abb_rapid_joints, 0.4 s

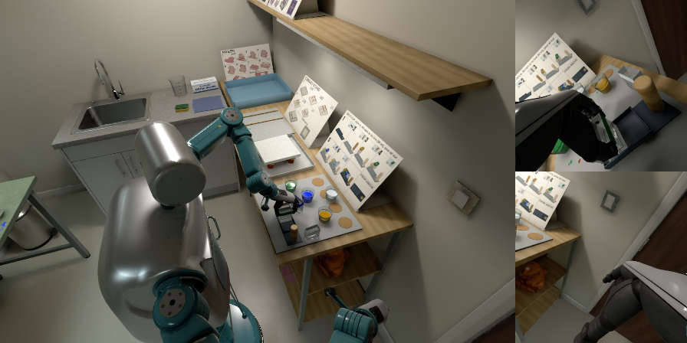R joints 103 73 -108 114 69 -43 54, 493 -293 1027, 0 28 -96, 100 2 0, 71, tips 15 -12 123, 16 105 124, 6 43 74. L joints 107 42 -124 130 39 -68 105, 433 163 968, 0 0 -100, -100 0 0, 50, tips 13 -14 124, 21 -79 126, 4 -79 126. Torso joints 354. Base. Camera 183 -503 1832, 16 73 -66, 96 -26 -6
T_ROB_R: MoveAbsJ [103.2,73.3,-107.8,114.5,69.4,-43.0,54.4], vmax, fine, tool0;
T_ROB_R: g_MoveTo 71.2;
T_ROB_R: Set_thumb [15.4,-11.9,123.1];
T_ROB_R: Set_index [15.8,105.3,123.8];
T_ROB_R: Set_middle [5.9,43.3,74.2];
T_ROB_L: MoveAbsJ [107.3,42.2,-124.4,130.0,39.2,-68.4,104.5], vmax, fine, tool0;
T_ROB_L: g_MoveTo 49.7;
T_ROB_L: Set_thumb [12.9,-14.4,124.3];
T_ROB_L: Set_index [20.8,-78.7,125.5];
T_ROB_L: Set_middle [3.7,-79.4,125.5];
Set_torso [354.0];
Set_base [0.0,0.0,0.0];

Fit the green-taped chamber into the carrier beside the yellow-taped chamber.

T_ROB_R: MoveAbsJ [103.2,72.8,-107.8,113.9,69.8,-43.0,54.2], vmax, fine, tool0;
T_ROB_R: g_MoveTo 70.7;
T_ROB_R: Set_thumb [15.2,-11.9,123.3];
T_ROB_R: Set_index [15.5,104.7,124.0];
T_ROB_R: Set_middle [5.9,43.3,74.1];
T_ROB_L: MoveAbsJ [104.4,41.7,-125.2,128.2,36.4,-67.4,105.2], vmax, fine, tool0;
T_ROB_L: g_MoveTo 34.9;
T_ROB_L: Set_thumb [15.4,-49.3,115.5];
T_ROB_L: Set_index [20.7,-59.2,122.4];
T_ROB_L: Set_middle [4.1,-65.4,122.3];
Set_torso [352.9];
Set_base [0.1,0.1,0.0];
